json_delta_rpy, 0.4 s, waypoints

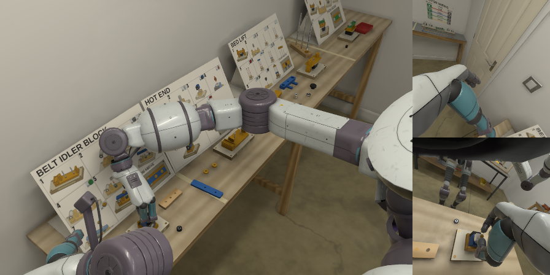R 758 -31 87, 1 2 -100, -84 55 0, 6, tips 24 39 133, 26 77 136, 9 54 93. L 698 343 424, 66 -44 -62, -41 -89 19, 119, tips 21 14 152, 30 -130 154, 6 -130 154. Base. Camera 294 543 1017, 31 -69 -65, -91 -41 0

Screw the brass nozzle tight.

{"right": {"position": {"x": -2.5, "y": 1.2, "z": -1.3}, "rotation": {"roll": -1.0, "pitch": 0.7, "yaw": 33.5}, "grip": 0.00, "thumb": {"thumb_x": 0.5, "thumb_y": 5.7, "thumb_z": 0.0}, "index": {"index_x": 0.8, "index_y": -8.3, "index_z": 0.0}, "middle": {"middle_x": -0.7, "middle_y": 0.2, "middle_z": -0.1}}, "left": {"position": {"x": -0.5, "y": 0.2, "z": 0.3}, "rotation": {"roll": -0.1, "pitch": -0.1, "yaw": -0.1}}, "base": {"forward": 0.0, "left": -0.2, "turn_left": 0.0}}
